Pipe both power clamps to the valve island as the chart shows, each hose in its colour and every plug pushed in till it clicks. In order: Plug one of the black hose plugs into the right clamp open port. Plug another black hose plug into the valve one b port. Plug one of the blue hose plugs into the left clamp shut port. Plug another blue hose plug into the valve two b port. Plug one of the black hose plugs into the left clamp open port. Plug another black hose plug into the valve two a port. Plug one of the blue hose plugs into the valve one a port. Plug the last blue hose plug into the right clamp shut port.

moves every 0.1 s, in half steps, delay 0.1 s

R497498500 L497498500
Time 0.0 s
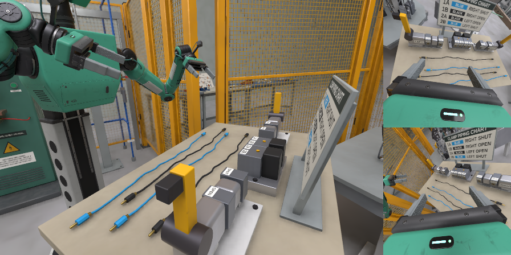C517 R454492375585543531518532407110e354526308 L516505484551559438429488430110e452534578

R500502497501502501500
R504508493502506504500 L500500500500498500500
R510518487506512508500 L504502501501494501500
R515528478509520514497 L507504501502492504500
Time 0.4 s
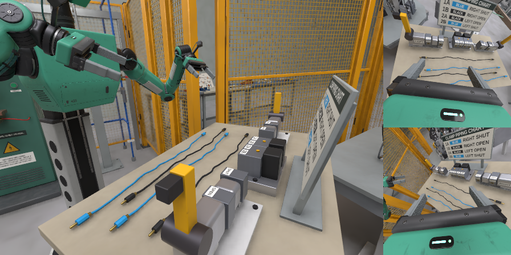C517 R454493375584544530516533407110e355526309 L516505484552560438430488430110e452534578

R521536473510526518500 L510506501502488504500
R523540470512528520495 L513508501503484506491
R522542468513530518500 L517508502504480507500
R519544468512532517496 L521510504502476507483
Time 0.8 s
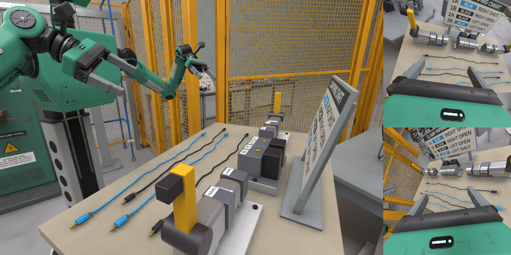C517 R459501369583553519494541409102e359529310 L519507484555562444437487424110e455531579

R516542469510534518500 L524512504502474507500
R515542473510534518495 L527514504502470510491
R515542473510534515500 L533516504500466511500
R514542474510534515494 L535518503497464511491
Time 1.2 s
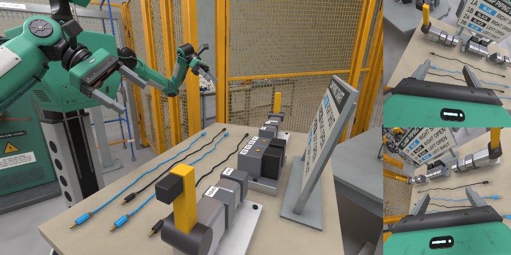C517 R464512362577564502463547420093e364532313 L526511485561568459458484411084e460526578

R511542474510534515500 L535520501497464511500
R509540476509534514495 L537520496497466514492
R508540477509534514500 L538518495496466516500
R508540480509534514494e526504511 L539520493496466516492
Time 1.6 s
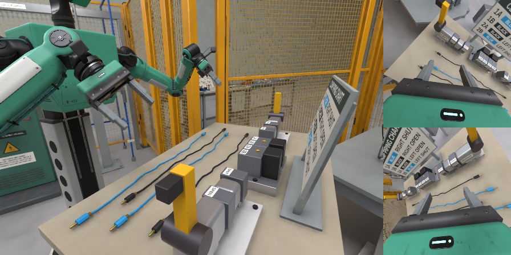C517 R467521356568573488439547436082e369536317 L535515485563573474485479403067e469526572

R508538483509536514500e525484497 L538524489497466514500
R508534483506536514494e525466485 L536528485496466516492e540500452
R505532483506534514500e528460482 L536534482498466517500e542480465
R504530484506534514493e529460484 L535540484500466517493e543474466
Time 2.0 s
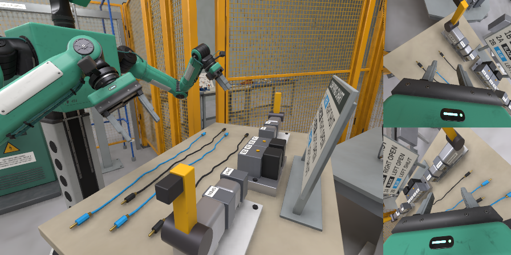C517 R469530352555580476420542458070e374533317 L544522482558581488514476404051e477528561

R507530487505536513500e535460489 L535544481500466517500e540478461
R507528490503536514492e538460492 L533546479502466516496e539480457
R505528489502534516500e540460496 L531550480505466515500e539480454
R505528489502534516492e541460498 L529550481506466514500e537480452
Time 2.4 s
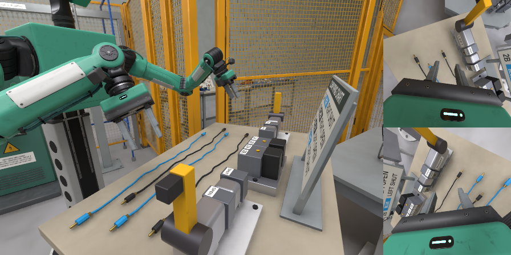C517 R471537349538586466407534483055e382524314 L552532478548588503541481411040e486522553

R507528490502534516500e544458500 L528552482509466511500e534480450
R507528487500534517493e545458505 L527554487510464510500e533480448
R507528484499534518500e544458506 L524552490513466507500e531478450
R507526484498532520500e545458507 L523550497514468503500e529478453
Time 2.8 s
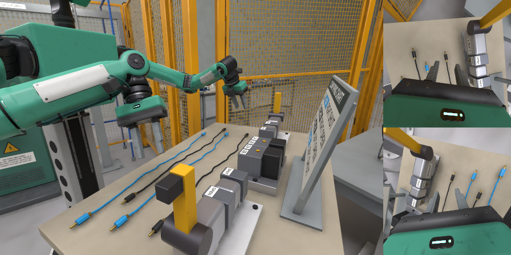C517 R473544346516590459403522509040e391515314 L559545474536591521565491425040e494518542

R505524480496532518500e544458509 L521548501513472501500e523478458
R502526477496534518500e540460510 L518548504511474500500e520480461
R501532473496534518500e536462512 L516548507511478497500e518482467
R501538467498532517500e534466513 L513548507510484496500e514488471
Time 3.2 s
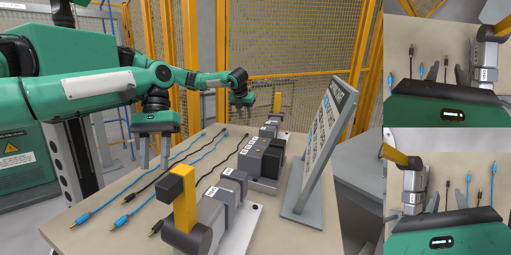C517 R475550341492589455406508534040e400506315 L564556475529588538580499440040e499513534

R499550466496530513500e531470513 L509542505506490497500e508500474
R497566472495526511500e530480518 L503534503e502508483
R495562482496518507500e524500518 L499524501501498499500
R498544493 L497514500
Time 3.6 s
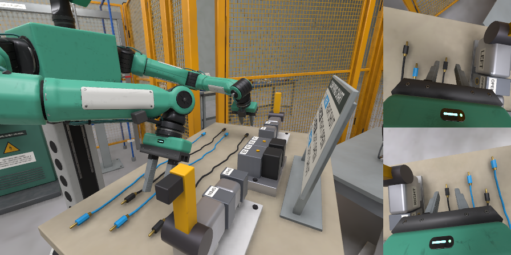C517 R475561335474586456414501551040e406500318 L566565475528586543584500445040e500512530

R499524499 L496506499
hold
hold
R497498500
hold
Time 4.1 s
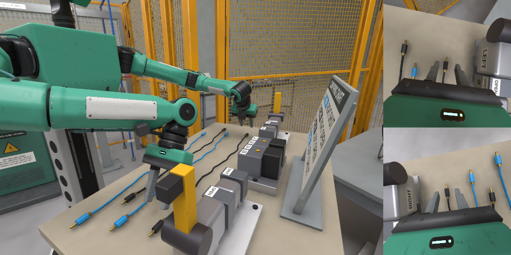C517 R475567334472586457416500554040e407501319 L566567475528586543584500446040e500513530

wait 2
R494496500 L496494499
hold
L497496500
hold
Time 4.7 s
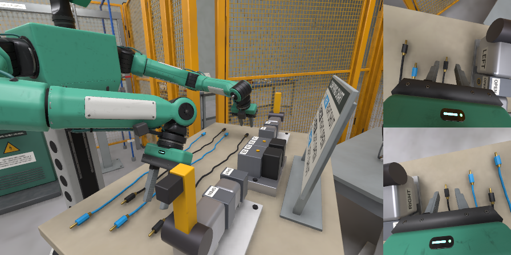C517 R475567334472586456416500554040e407501319 L566567475528586543584500446040e500513530

hold
R500518494 L497518503
R500538492 L497538503500498500500
R500550492 L499548501
R500552494500502500496 L499548501500500500496
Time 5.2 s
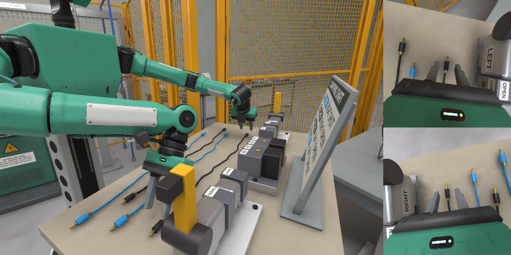C517 R475571333472586456416500554040e407503320 L566571476528586544584500446040e500515529

R499540499 L497538503
R499524501501500499494 L497522500499500499494
R497512500 L497510500
R497506500 L497504500
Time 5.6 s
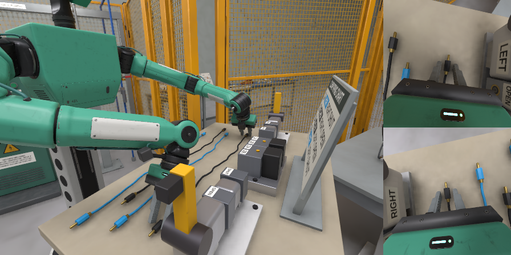C517 R475580332472586457416500555030e408508322 L566580476528586544585500447030e498518528

L499500499
hold
hold
R497498500500500500470 L497496500500500500470
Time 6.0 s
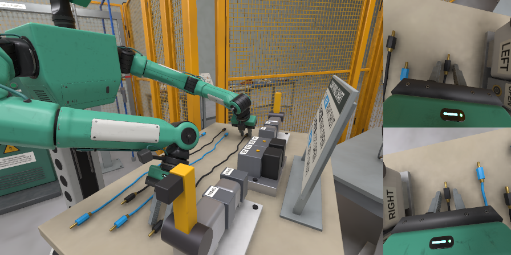C517 R475581332472586457416500555030e408508322 L566581476528586543584500447030e498518528

hold
L497498500
hold
hold
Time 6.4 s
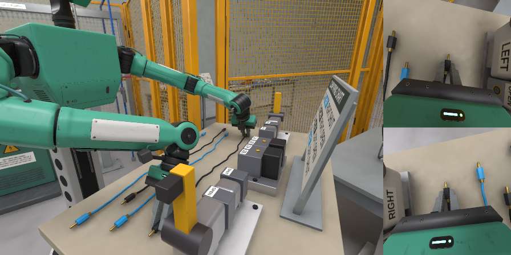C517 R475581332472586457416500555014e408508322 L566581476528586543584500447014e498518528

hold
R497492500 L499484501
R497484500500498500500 L497464500
R497470500500492500500 L496436499500508500500
R496460499500484500500 L491418495500518500500
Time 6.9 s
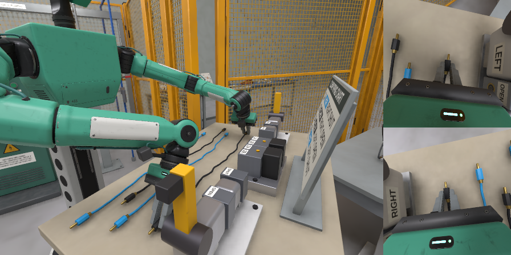C517 R475579332472586457416500554014e407508321 L566576476528586543584500446014e499517528

R494458500500474500500 L487420485497526500500
R493462502500464500500 L478436471497534500500
R496466502500462500500 L472454457497538500500
R497466503500462500500 L468470447497538500500
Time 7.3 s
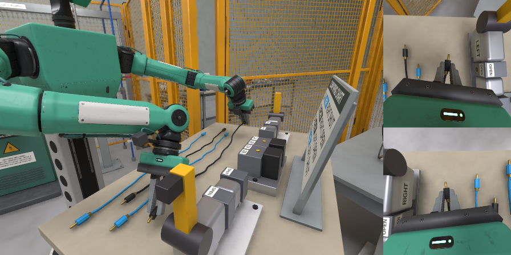C517 R474571332483586452406500534014e404502317 L563560471537586534570498428014e499511534

R500466506500462500500 L465484441497538500500
R502466507500462500500 L465494439496538499500
R506468508500462500500 L465498439496538499500
R509472511500462500500 L463498440497538500500
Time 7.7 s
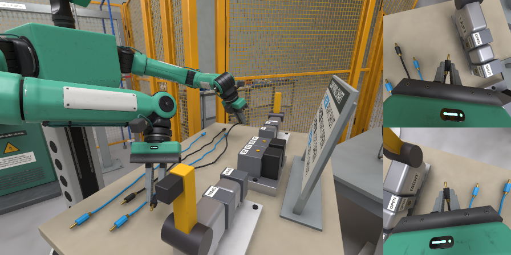C517 R475564334498586448400500505014e401497313 L556558458546587520546496411014e500510535

R513476512500462500500 L463498440497540500500
R517480514500462500500e498478496 L465498439496540499500
R517488517500462500500 L465498439496538499500
R519492518501462499500 L465498441497538500500e505498486
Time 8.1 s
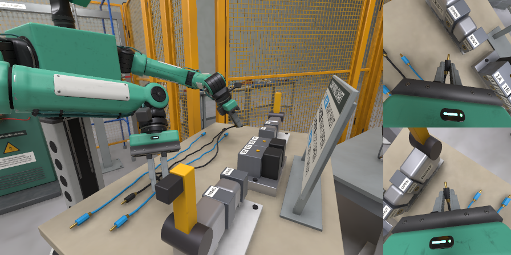C517 R478559336510586449402500479014e399492311 L549558447550587506522495402014e500511533

R522496518501462499500 L466498440497538500500
R523498516500462500500 L466498440496538499500
R522502515500462500500 L466498440494538500500
R523506514501462499500 L468498441496538502500
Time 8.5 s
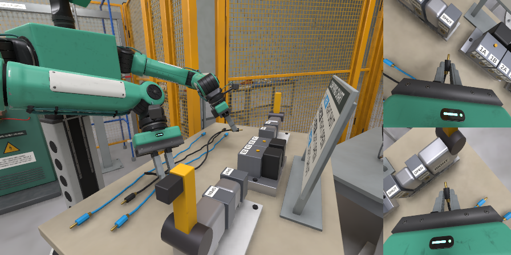C517 R484559340526586456414500449014e398490311 L541558432549586488489492401014e501511530

R523510511501462499500 L466498440497538500500
R521514507500462500500 L467502438497540500500
R521520501500460500500e493498496 L473508438496540499500
R520524497501464499500 L480518440496536499500
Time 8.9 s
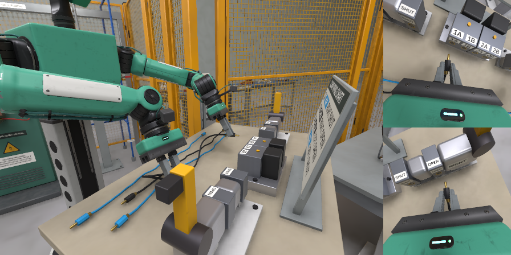C517 R489561342537586464430500429014e396490310 L535558420544586474464490407014e501512526

R514524494501476499500 L493532449497524500500
R510522496500488500500 L505538460497512500500e501512467
R507516496 L509530479
R503508500500498500500 L507516493
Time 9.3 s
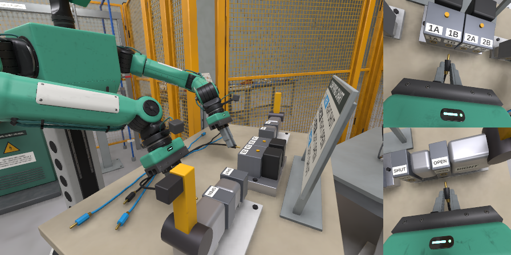C517 R493567340543586472445500416014e394491309 L534566407538585464446489416014e501515520

L501506501500500500500
hold
hold
hold
hold
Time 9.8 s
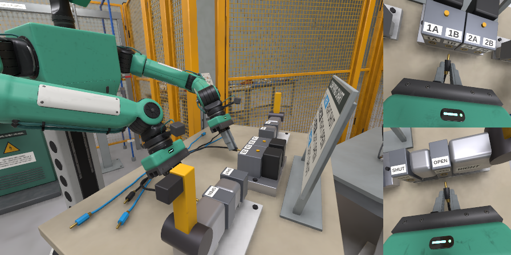C517 R493568340543586472446500416014e394492309 L535567407538585464446489416014e501515519

hold
hold
hold
R499498501
hold
R499498501
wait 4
R507498496 L508498497
R514500491500502500500 L518500493500498500500
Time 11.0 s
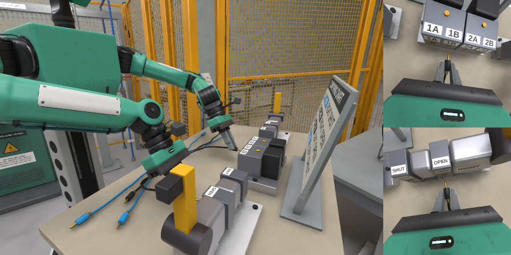C517 R494568340543586472446500416014e395492309 L535568407538585464446489416014e501515519

R515500490 L518500493
R514498491 L514498491
R513496493 L513496493
R513498493 L513496493
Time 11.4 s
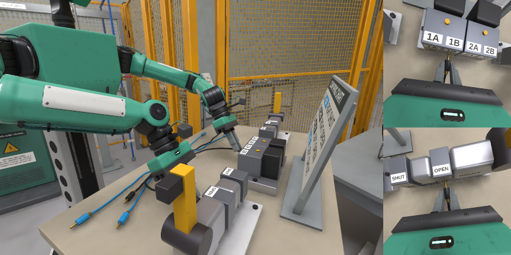C517 R497568338543586472445500416014e396492310 L539568405538585464447489416014e502515516

R515498490 L517498491
R518498487 L520498488
R524498484 L524498484
R525498482 L524498484
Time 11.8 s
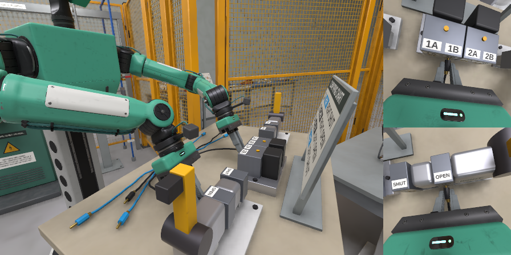C517 R500568336542586472445500416014e398493311 L542568403537586465447489416014e502515513

R524498484 L524498484
hold
hold
L514498491
R504500496 L506498497
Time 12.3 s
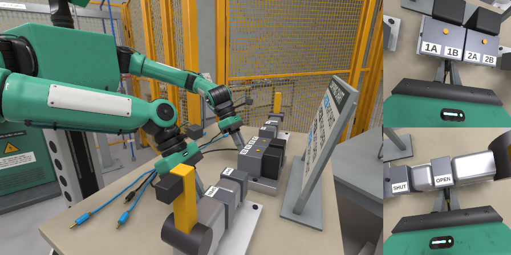C517 R501568335541587473445500416014e399493312 L543568403536587466447489416014e502515511

R496498502 L497498503
R494498503 L494498503
R494498503
hold
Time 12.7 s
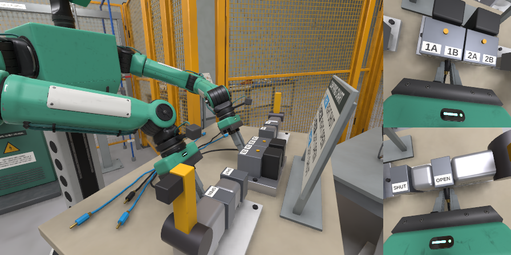C517 R501568335543586472445500417014e398493311 L543568403538586465447489416014e502515513

hold
hold
R496498502500500500516 L499498501500500500516
R496496502 L497494503
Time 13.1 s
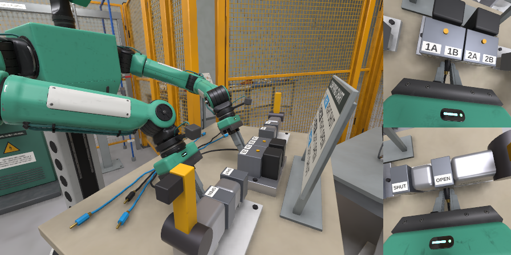C517 R501568335543586472445500416014e398493311 L543568403538585464447489416014e502515513

R490486504e503490500 L490480507
R485474507500502500500 L483464515500498500500
R475462512500510500500 L477452536501490499500
R465456514500520500500 L474448556501480499500
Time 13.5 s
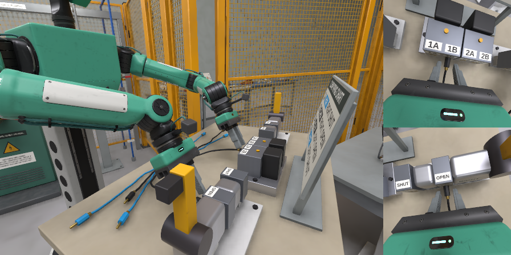C517 R499565336542586471444500417030e397491310 L541563405539585465448489415030e502514515

R461460512500530500500 L482460563501470501500
R459474511500536500500 L490478562503464503500
R461484507500538500500e509494505 L497492564504462501500e498494523
R459488505501538501503 L500498564504460501503e498494520
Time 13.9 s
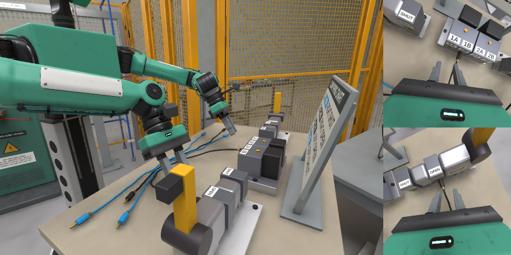C517 R491558339536586464429501430030e396488310 L537556417544586474466490407030e502511523

R458492504501538501500 L500500564503460503500
R456496502500538500500 L500500564503462503500
R455498501500538500500 L501498562504462501500
R456500500501538501503 L501500562504462501503
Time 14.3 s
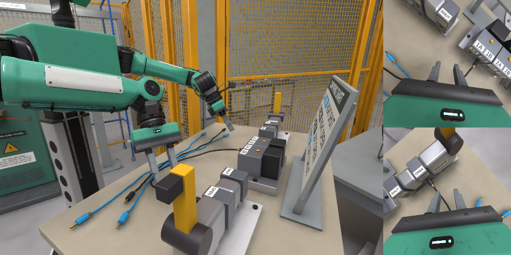C517 R482556340525586456412501453033e397488310 L538556431548587490495491401033e501511529

R456500500501538501500 L501500562504462501500
R456498500499538501500 L501500562503460500500
R456500500499538501500 L503498564503460500500
R456500500500538500504e501504501 L503500564504462501504
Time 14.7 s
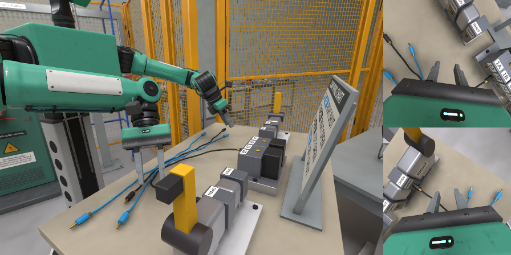C517 R472557340509586450401501484036e396491310 L539556446548587508528494404036e500511533

R458500498501538501500 L503500564504462501500
R458500498501538501500 L501500562504462501500
R458504498500538500500 L503498564503462503500
R457508495500538500500 L503500564503460503500
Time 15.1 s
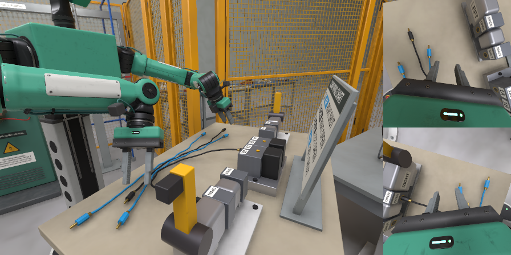C517 R463557340494587451401500513040e395492310 L540557460542588523554496416040e498511538

R459514497500538500500 L503504564504460501500e496494516
R463520498500538500500 L503510561504462501500e499486516
R469530498501536501500 L506526558504464501500e499486513
R476540499501534501500 L503542549503466500500e496502507
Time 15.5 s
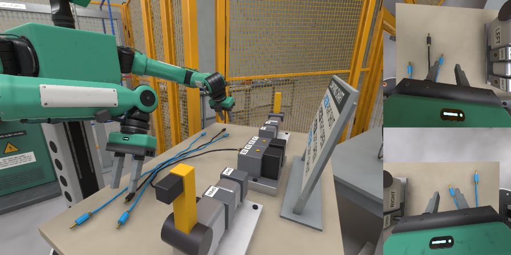C517 R456560339482587454408501538040e393497309 L541558473533588535575498433040e497510543

R487538499500522500500 L501546531503478500500e494514503
R494530500 L499542513501492501500
R497516500 L497524503500498500500
hold
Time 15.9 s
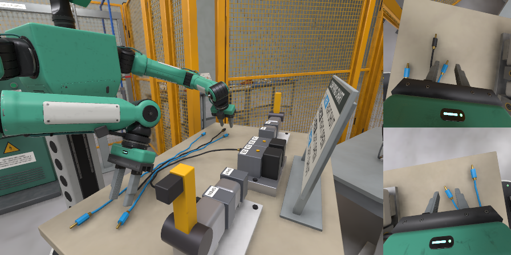C517 R452569339474587458415500553040e392502310 L542569480526587542585500447040e496511544

hold
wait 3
R497500500
R499500499
hold
